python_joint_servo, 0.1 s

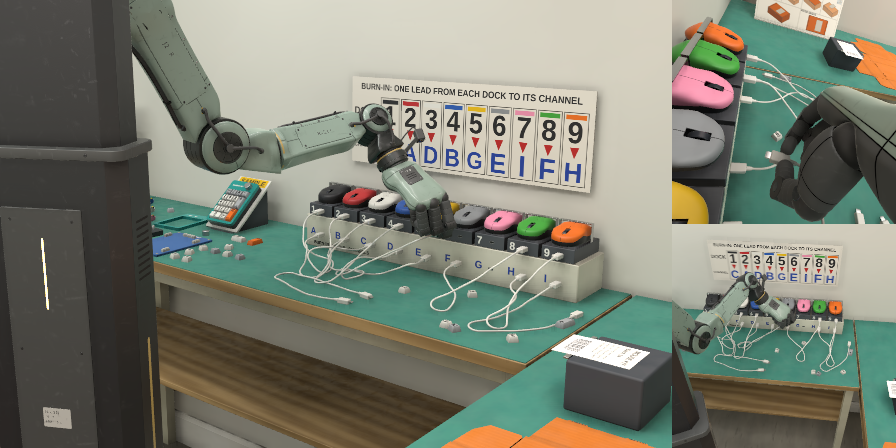R joints 46 21 77 -36 -85 99, 412 -519 98, 21 -20 -96, -76 -64 -3, 0, tips 21 43 128, 25 70 131, 8 52 80, -14 49 72. Torso joints 735. Base. Camera -1298 -671 552, 95 20 -24, 21 -98 0
arm.servo_j([0.803, 0.373, 1.339, -0.635, -1.490, 1.723])
arm.gripper.move(0.000)
arm.move_thumb(0.021, 0.043, 0.128)
arm.move_index(0.025, 0.070, 0.131)
arm.move_middle(0.008, 0.052, 0.080)
arm.move_ring(-0.014, 0.049, 0.072)
torso.move(0.735)
base.move(0.000, 0.000, 0.000)

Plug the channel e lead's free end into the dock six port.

arm.servo_j([0.829, 0.347, 1.402, -0.616, -1.421, 1.565])
arm.move_thumb(0.025, 0.062, 0.117)
arm.move_index(0.028, 0.050, 0.118)
arm.move_middle(0.008, 0.052, 0.077)
arm.move_ring(-0.014, 0.050, 0.070)
